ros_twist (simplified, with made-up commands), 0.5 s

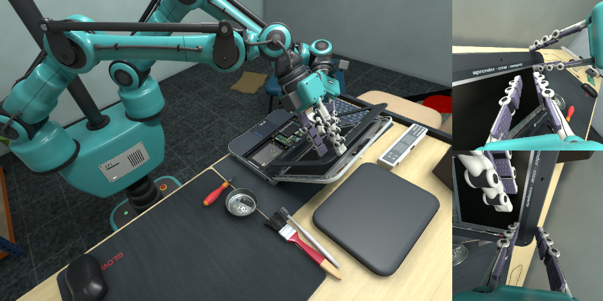R 711 342 215, 65 1 -76, 76 1 65, 36. L 664 409 192, 62 -71 -33, -47 -68 57, 27. Camera 876 -50 620, -58 40 -71, 65 75 -11

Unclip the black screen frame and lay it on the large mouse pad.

right_twist: {linear: {x: 0.000, y: 0.000, z: 0.000}, angular: {x: 0.00, y: 0.00, z: 0.00}}
right_gripper: {position: 0.030}
left_twist: {linear: {x: -0.058, y: 0.142, z: 0.066}, angular: {x: 0.00, y: 0.00, z: 0.00}}
left_gripper: {position: 0.046}
